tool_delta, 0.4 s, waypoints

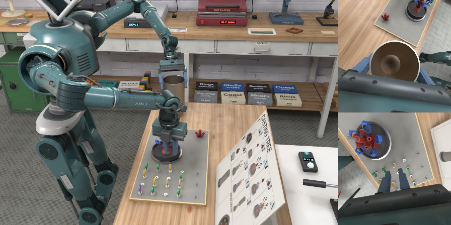R -12 749 974, 2 100 8, 94 1 -34, 21. L 4 718 1411, 7 83 -56, -99 0 -14, 99. Base. Camera 866, -1 52 85, 100 2 0

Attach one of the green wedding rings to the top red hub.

R393562531502509476500 L501500497500500500487 B500500500
